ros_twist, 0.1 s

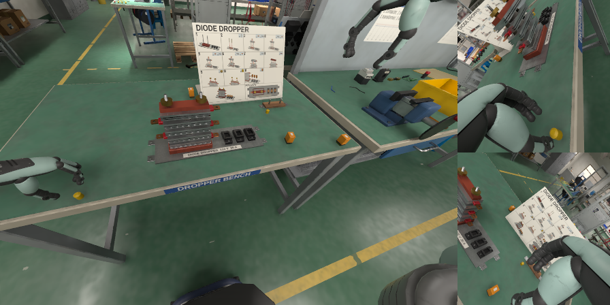R 466 -369 321, -1 0 -100, 98 20 -1, 43, tips 12 12 105, 20 67 105, 6 67 105. L 488 247 54, 0 0 -100, -71 71 0, 32, tips 12 -17 104, 20 -62 106, 5 -62 105. Base. Camera 234 -27 397, 60 -25 -76, -29 -95 9

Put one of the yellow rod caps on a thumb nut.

right_twist: {linear: {x: 0.000, y: 0.000, z: 0.000}, angular: {x: 0.00, y: 0.00, z: 0.00}}
right_gripper: {position: 0.043}
right_thumb: {thumb_x: 0.000, thumb_y: 0.000, thumb_z: 0.000}
right_index: {index_x: 0.000, index_y: 0.000, index_z: 0.000}
right_middle: {middle_x: 0.000, middle_y: 0.000, middle_z: 0.000}
left_twist: {linear: {x: 0.001, y: 0.002, z: -0.055}, angular: {x: 0.00, y: 0.00, z: 0.00}}
left_gripper: {position: 0.032}
left_thumb: {thumb_x: 0.000, thumb_y: 0.000, thumb_z: 0.000}
left_index: {index_x: 0.000, index_y: 0.000, index_z: 0.000}
left_middle: {middle_x: 0.000, middle_y: 0.000, middle_z: 0.000}
cmd_vel: {linear: {x: 0.000, y: 0.000}, angular: {z: 0.00}}
